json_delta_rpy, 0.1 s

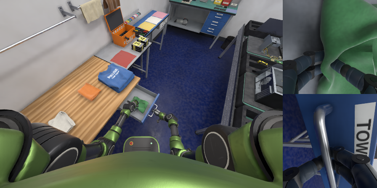R 444 -126 723, 63 71 -31, 21 23 95, 0, tips 0 -5 141, 12 -5 142, -12 -3 143. L 485 56 715, 13 -8 -99, 84 -51 16, 4, tips 0 9 141, 12 -12 144, -12 -12 144. Base. Head 0 60. Camera 99 0 1681, 50 0 -87, 0 -100 0

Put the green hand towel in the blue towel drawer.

{"left": {"position": {"x": 1.0, "y": 0.0, "z": 8.0}, "grip": 0.00}}
